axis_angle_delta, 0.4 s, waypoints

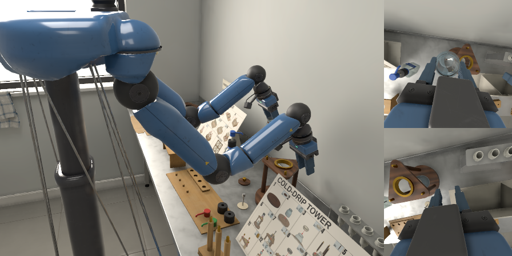R 663 -216 283, 32 0 -95, 0 -100 0, 34. L 692 58 360, 45 -5 -89, -6 -100 3, 55. Base. Camera -8 -949 824, 28 87 -40, 95 -31 1

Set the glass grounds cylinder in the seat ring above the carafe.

right position: 0.0 0.0 0.0
left position: 0.0 -10.6 -3.7; rotation: 0.19 0.49 -0.85 13.0; gripper: 4.5
base: 0.0 0.0 0.0
